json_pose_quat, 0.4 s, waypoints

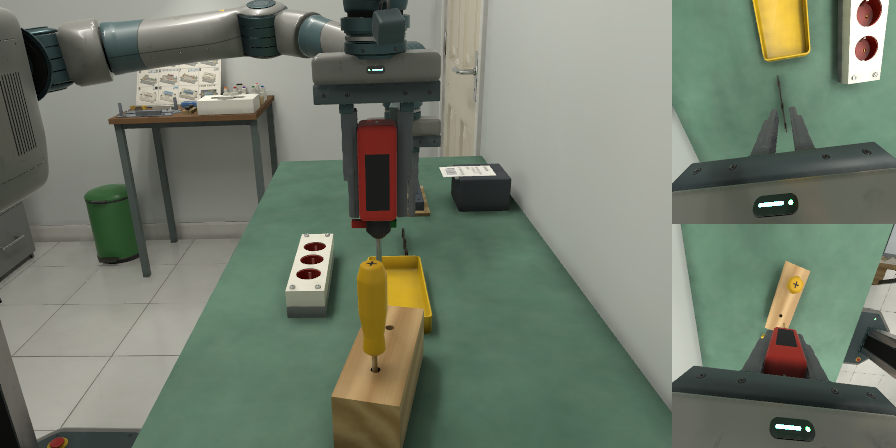R 704 -227 225, 0 0 -100, -100 2 0, 42. L 754 148 80, 0 -4 -100, -100 0 0, 22. Base. Camera 697 -825 443, -6 93 -37, 100 5 -4
{"right": {"position": [0.704, -0.227, 0.225], "rotation": [0.000, -0.700, 0.714, 0.000], "gripper": 0.042}, "left": {"position": [0.754, 0.148, 0.080], "rotation": [0.015, 0.706, -0.708, 0.013], "gripper": 0.022}, "base": [0.000, 0.000, 0.000]}

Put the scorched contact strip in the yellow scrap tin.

{"right": {"position": [0.714, -0.243, 0.212], "rotation": [0.002, -0.620, 0.785, 0.000], "gripper": 0.032}, "left": {"position": [0.758, 0.149, 0.080], "rotation": [-0.001, 0.706, -0.708, 0.003]}}
